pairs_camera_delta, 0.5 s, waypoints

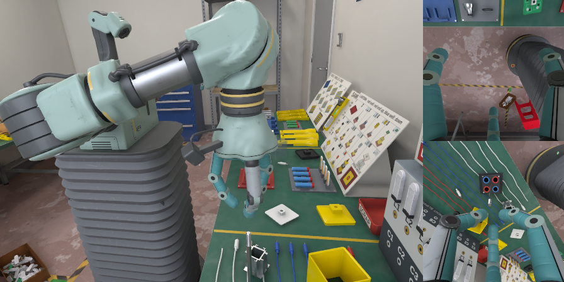R 54 96 409, 8 92 38, -16 -36 92, 22, tips 0 -20 147, 16 9 146, -16 9 146. L 34 -268 1265, 8 93 37, 33 32 -89, 142, tips 0 82 147, 71 -41 147, -71 -41 147. Base. Camera 532, -8 -93 -37

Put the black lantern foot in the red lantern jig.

R: position x=+8 y=+62 z=+16 rotation rx=-0.8 ry=-1.1 rz=-0.6 thumb thumb_x=+0 thumb_y=+0 thumb_z=-1 index index_x=+0 index_y=+0 index_z=+0 middle middle_x=+1 middle_y=+0 middle_z=+0 | L: position x=+0 y=+0 z=+0 rotation rx=+0.0 ry=+0.0 rz=+0.1 | base forward=+0 left=+0 turn_left=+0.0
